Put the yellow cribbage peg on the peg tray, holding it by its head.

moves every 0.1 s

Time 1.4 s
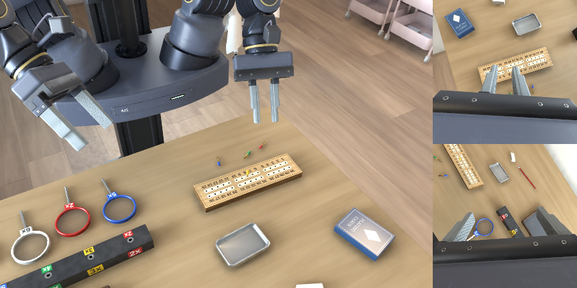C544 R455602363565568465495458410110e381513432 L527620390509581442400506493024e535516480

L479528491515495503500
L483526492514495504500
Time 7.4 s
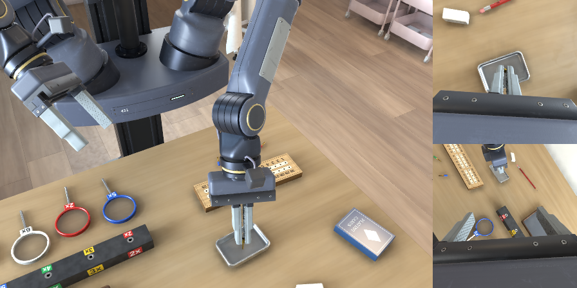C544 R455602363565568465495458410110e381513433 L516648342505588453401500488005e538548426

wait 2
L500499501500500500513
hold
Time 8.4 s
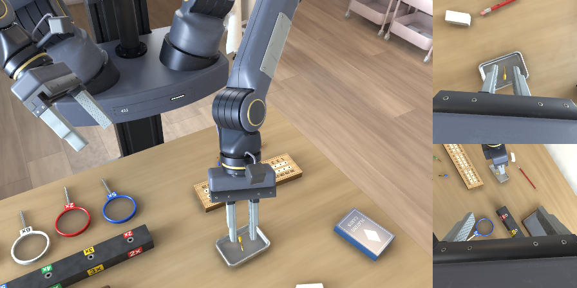C544 R455602363565568465495458410110e381513433 L516646342505588453401500488025e538546427

L499465511500500500527
L498462514
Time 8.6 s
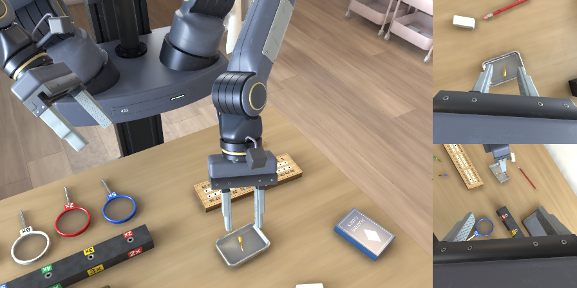C544 R455602363565568465495458410110e381513433 L516637344506588453401500488050e539542432

L498464515500500500520
L498473513
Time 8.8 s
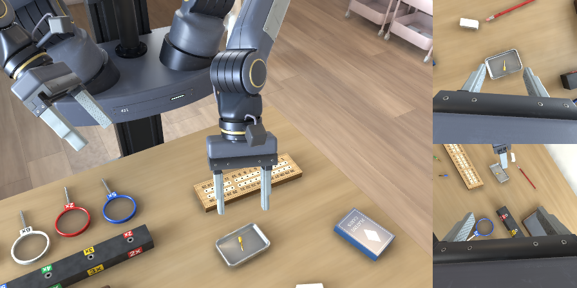C544 R455602363565568465495458410110e381513433 L515629347506588453401500488070e539537437

L499480510
L499490506
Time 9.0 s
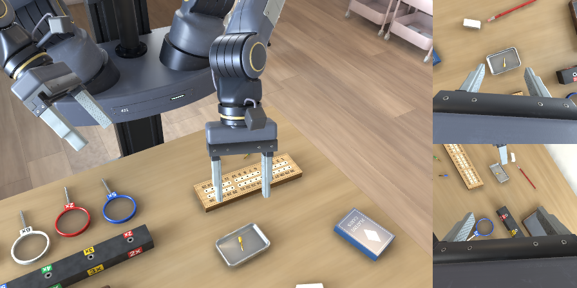C544 R455602363565568465495458410110e381513433 L515625349506588453401500488070e540535440

hold
hold
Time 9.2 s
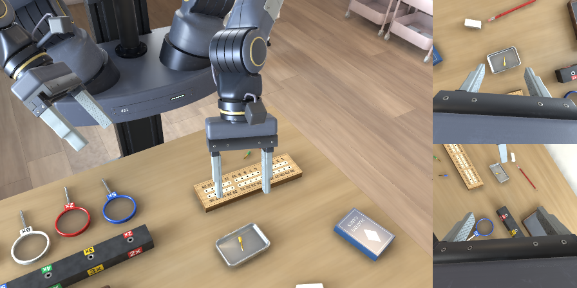C544 R455602363565568465495458410110e381513432 L515624350506588453401500488070e540534440

hold
hold
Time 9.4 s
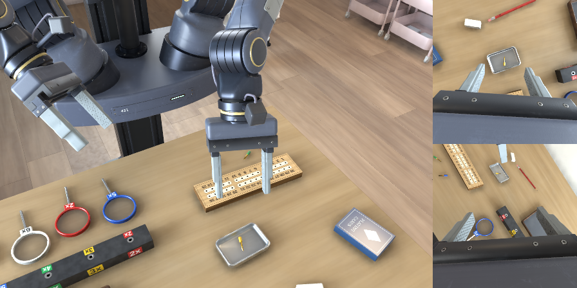C544 R455602363565568465495458410110e381513432 L515624350506588453401500488070e540534440

hold
hold
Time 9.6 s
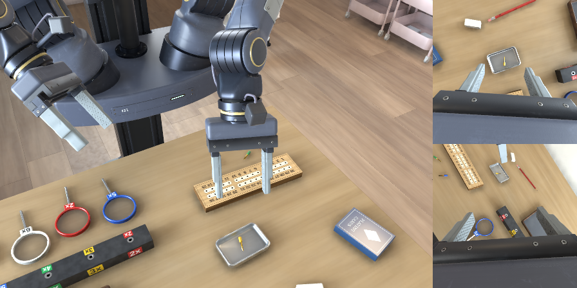C544 R455602363565568465495458410110e381513433 L515624350506588453401500488070e540534440

hold
hold
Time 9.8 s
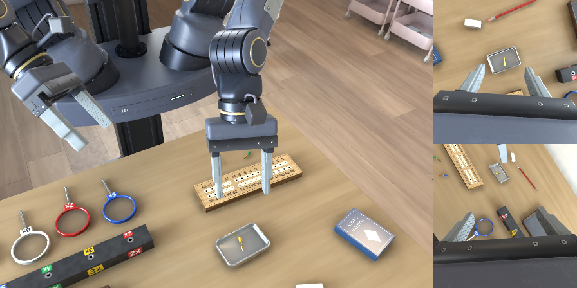C544 R455602363565568465495458410110e381513433 L515624350506588453401500488070e540534440

done
